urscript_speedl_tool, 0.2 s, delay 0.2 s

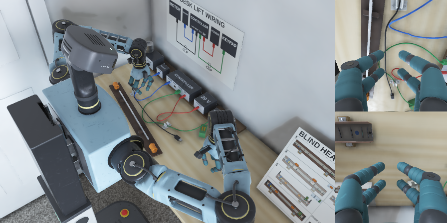R 159 948 659, 0 100 0, -60 0 80, 20, tips 19 -18 131, 19 18 131, -19 18 131, -19 -18 131. L -123 1014 1126, 0 100 1, 80 0 61, 24, tips 19 20 131, 19 -20 131, -19 -20 131, -19 20 131. Base. Camera 1142, 0 72 69, 100 0 0

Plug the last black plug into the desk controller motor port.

speedl(in_tool([0.000, -0.002, 0.001, 0.00, 0.00, 0.00]), a=5) # right
rq_move(210) # right
set_thumb([0.000, 0.000, 0.000]) # right
set_index([0.000, 0.000, 0.000]) # right
set_middle([0.000, 0.000, 0.000]) # right
set_ring([0.000, 0.000, 0.000]) # right
speedl(in_tool([-0.225, 0.001, 0.009, -0.01, -0.03, -0.14]), a=5) # left
rq_move(200) # left
set_thumb([0.000, 0.000, 0.000]) # left
set_index([0.000, 0.000, 0.000]) # left
set_middle([0.000, 0.000, 0.000]) # left
set_ring([0.000, 0.000, 0.000]) # left
set_base([0.000, 0.000, 0.00])
